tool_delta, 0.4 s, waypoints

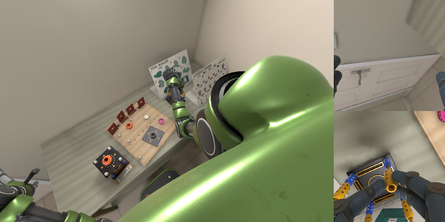R 74 754 622, -6 100 -3, -94 -7 -34, 8, tips 0 -13 145, 12 11 146, -12 12 146. L -641 600 37, -79 47 39, 43 88 -21, 126, tips 0 75 145, 12 -74 147, -12 -74 147. Base. Head -40 57. Camera 901, 0 84 54, 100 0 0

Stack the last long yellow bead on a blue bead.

R500498532500499500492t500507497i500493497m500495498 B500500500 E501499
